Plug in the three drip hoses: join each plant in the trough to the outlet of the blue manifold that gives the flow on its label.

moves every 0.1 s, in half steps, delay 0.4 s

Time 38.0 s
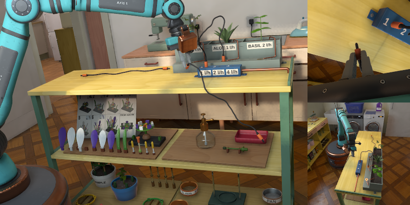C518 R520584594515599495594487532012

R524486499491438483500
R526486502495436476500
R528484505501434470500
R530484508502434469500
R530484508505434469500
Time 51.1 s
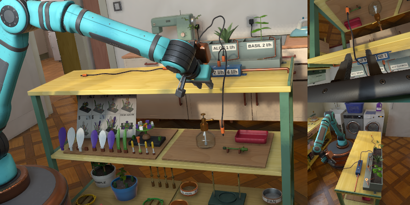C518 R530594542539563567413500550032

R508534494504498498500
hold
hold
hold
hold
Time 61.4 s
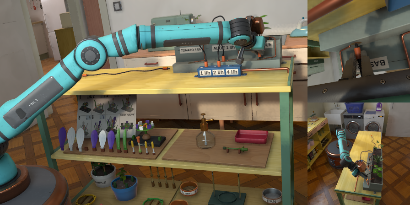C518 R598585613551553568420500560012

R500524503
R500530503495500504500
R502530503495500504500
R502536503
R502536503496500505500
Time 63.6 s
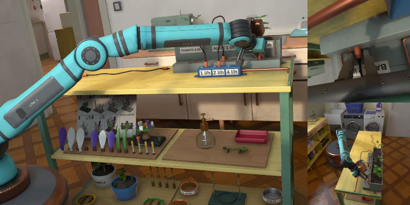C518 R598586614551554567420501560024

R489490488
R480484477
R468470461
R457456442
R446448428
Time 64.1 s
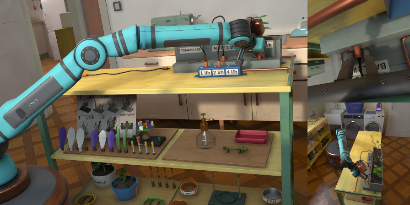C518 R598586613551554567420500560024

R438442417497498500500
R430440410494492502508
R420440403488484507500
R412442396481476511500
R403444392474468515500
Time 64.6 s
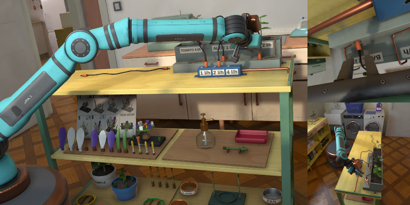C518 R591580604551554567420500560024

R402446392470464517500
R406450395471464517500
R419456409473468514500
R437464430479474512500
R458476454
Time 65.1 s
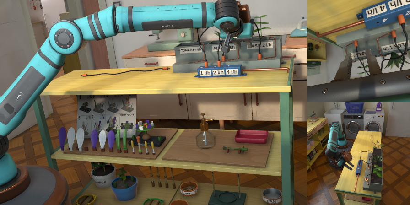C518 R574569584538564567412502548032

R477486477493490505500
hold
hold
hold
hold
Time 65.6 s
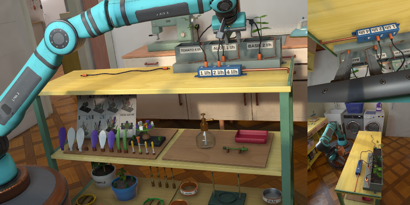C518 R561562569521576562405501532032

hold
hold
R498498501
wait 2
R491498505497498499500
R483502512493494498500
R463506524486486494500
R443514538476478490500
R420522554467468486500
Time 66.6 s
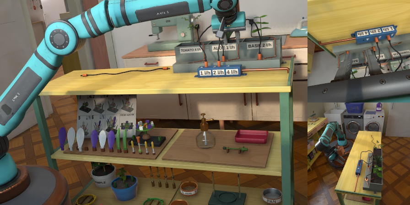C518 R560562568520576561405500530032

R399526568459460483500
R386530575454454483500
R380532581449452481500
R379534582449452481500
R381534584450452481500
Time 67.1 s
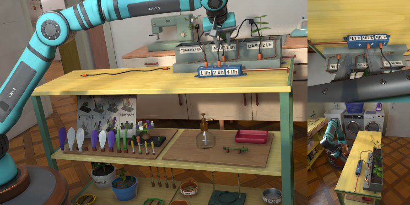C518 R551565575517583553402509517032

R391532588453454483500
R404528593456458484500
R420526607458460485500
R431524620461462484500
R440522633462464486500
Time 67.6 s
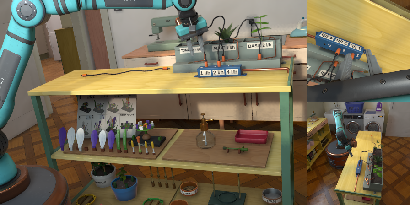C518 R528572592515595527405522479032

R444522638464466486500
R448520636466466487500
R452522634468468486500
R452522634468466486500
R451522636466466487500
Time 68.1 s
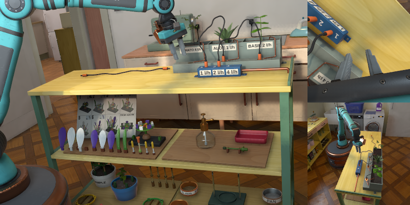C518 R513578615521598504417520448032

R449522639466466487500
R450522639465466486500
R455528628470468486500
R462534611473472488500
R473536580481480491500
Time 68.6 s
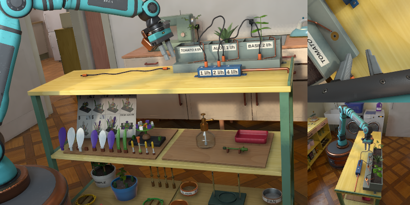C518 R503583643531594487433512426032

R482536550488488496500
R491530524
R496522509497496499500
hold
hold
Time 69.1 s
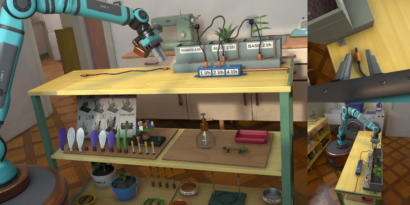C518 R496590666542587476449501414032

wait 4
R498496497
hold
hold
hold
R499506498499504498494
R501514497499506498500
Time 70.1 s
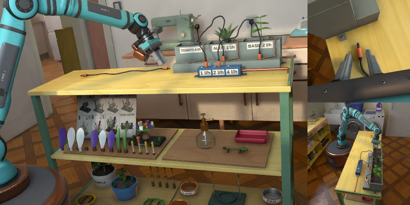C518 R495594668543587476452500413032

R501526497499508498500
R501528497501506497500
R501524497
R501518497
hold
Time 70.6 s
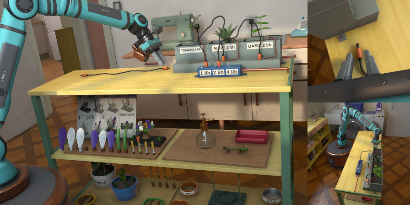C518 R495595668543586475450500413026

hold
hold
R499498498500500500474
hold
hold
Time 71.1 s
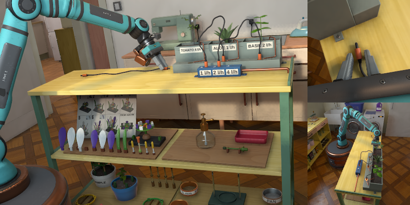C518 R496600667544586474448500415026

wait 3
R497494499500502500500
R499488498503502501500
R499472498507506500500
R499456494512510500500
R501444487522518501500
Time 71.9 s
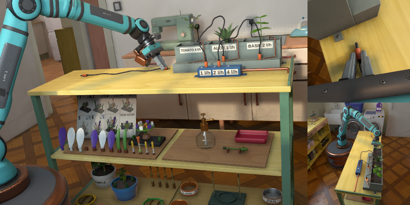C518 R496600667544586474448500415012

R506436477532526501500
R511438466540532502500
R513444458547536502500
R516450450549540503500
R517450448551542502500
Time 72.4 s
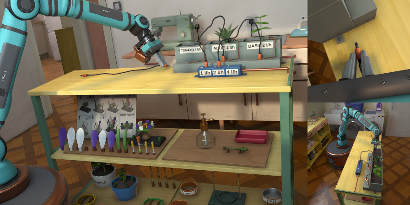C518 R496595667542588476444505418012

R518450446554544501500
R520450444556544501500
R519448440557546502500
R519450442558546503500
R521454448556546503500
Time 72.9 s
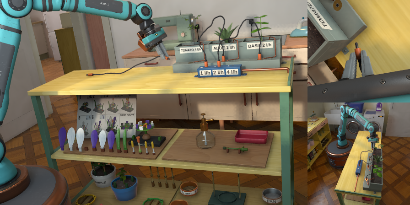C518 R499584659537593494425526439012

R522460453554544502500
R527472463553544502500
R528480469552542501500
R533488477554544502500
R535492482556546503500
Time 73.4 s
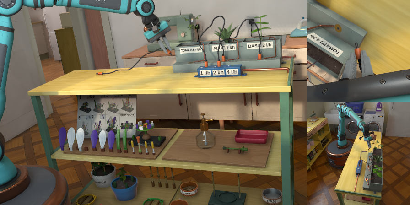C518 R503575648537591519411541479012

R538494484557546502500
R539496484558548502500
R537496485556546501500
R537496485554544502500
R534498487551542501500
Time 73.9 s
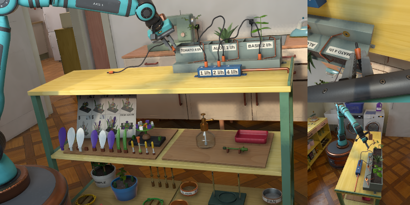C518 R509572642544581539410538522012

R537502490549540501500
R539510497544536501500
R541518506537530502500
R537526514527524501500
R533528517518516501500
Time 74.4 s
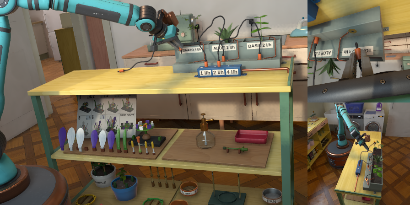C518 R517572640557564551423520561012

R522522514511510499500
R514512508
R506504505
R502500501503502500500
hold
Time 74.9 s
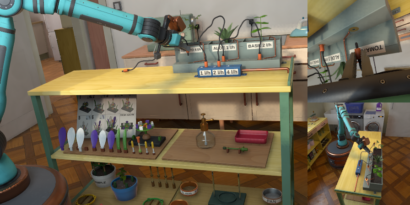C518 R525575641567553553437504577012

hold
hold
hold
hold
R497502498
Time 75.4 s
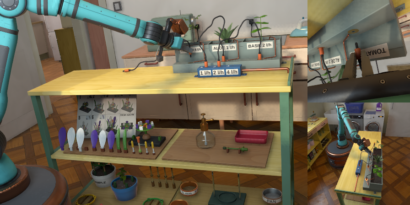C518 R527578643569550552439500580012

R495506496
R493516492
R492522491
R493522492
R495514496
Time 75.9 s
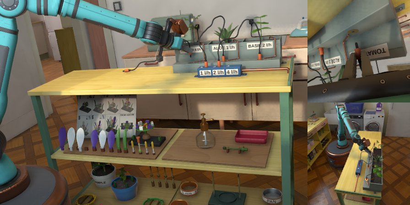C518 R527578643569550552439500580012

R497506498
hold
hold
hold
hold
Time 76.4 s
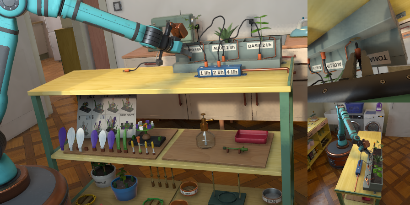C518 R526582642569550552440500580012

R498500499
R500502497
R500508497
R500512497
R498514499499500502500
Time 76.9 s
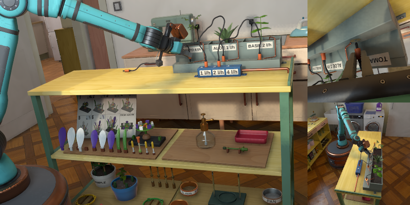C518 R526583642569550552439500580012

R500512500
hold
hold
hold
R500506500499500502500
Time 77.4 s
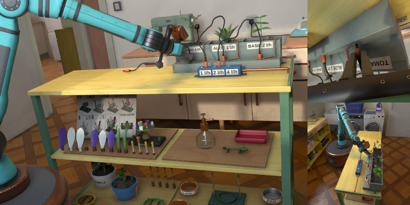C518 R526585642569550552439500580012

R500508500
R500514500498500503500
R502520501498500503500
R502524501496500505500
R503530502
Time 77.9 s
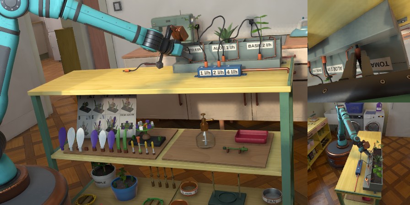C518 R526585642569551552439500580012

R503536502495500506500
R503538502
hold
hold
R502532501
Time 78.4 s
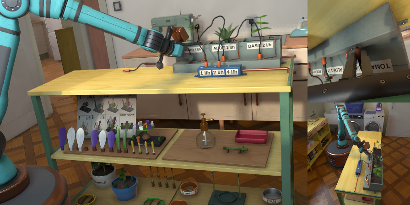C518 R527586642568551552439500580012

hold
hold
hold
R502518501498500503510
R500512500499500502508
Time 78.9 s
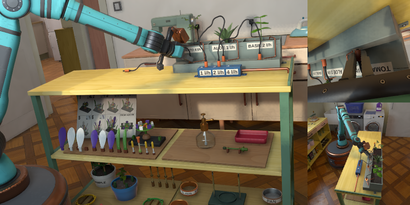C518 R527588642568552552439500579012

R500500500
R498488499500500500500
R500474500501500498500
R498462499
R497458498
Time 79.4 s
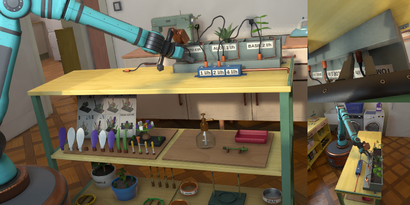C518 R527589642568553552439500579021

R498464499
R498476499
R498484499
hold
R498494499500500500480
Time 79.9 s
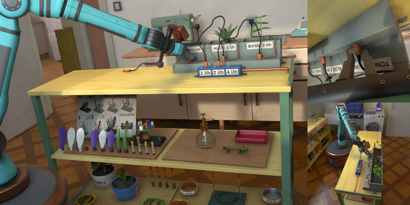C518 R527584642568552552439500579020

hold
hold
hold
hold
hold
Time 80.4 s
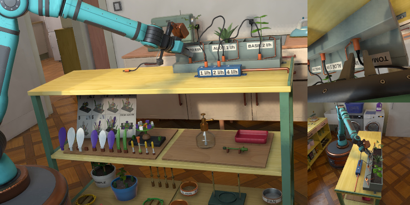C518 R527582642568552552439500579008

R498500499
R498502499
R500508500499500502500
R500514500498500503500
R502522501496500505500
R503528502495500506500
R505532504494500508500
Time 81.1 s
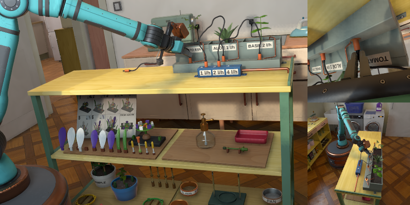C518 R527582642568552552439500579006

R505536504
hold
R505536504495500506500
hold
hold
